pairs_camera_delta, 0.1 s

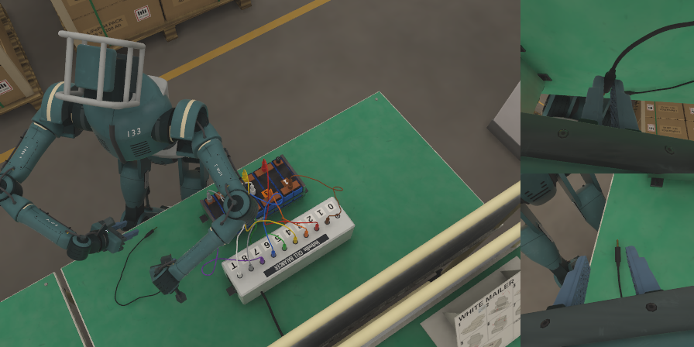R -438 184 1615, 47 -17 86, 80 49 -34, 44. L -292 295 1591, -11 -7 99, -97 24 -9, 10. Base. Camera 1617, -4 -46 -88

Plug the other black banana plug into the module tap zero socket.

R: position x=+17 y=+23 z=+43 rotation rx=+6.9 ry=+6.0 rz=+4.6 | L: position x=+6 y=+12 z=-23 rotation rx=-3.1 ry=-3.4 rz=-12.5 grip=-10 | base forward=+0 left=+0 turn_left=+0.0
